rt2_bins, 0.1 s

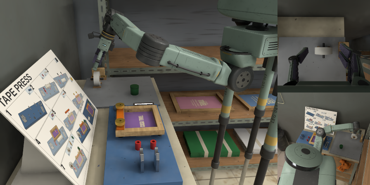R 705 -419 971, 41 -12 -91, -26 -96 0, 92. Base. Camera 864 661 1311, -31 -86 -42, -94 34 0

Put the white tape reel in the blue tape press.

0 128 128 122 128 128 128 60 128 128 128
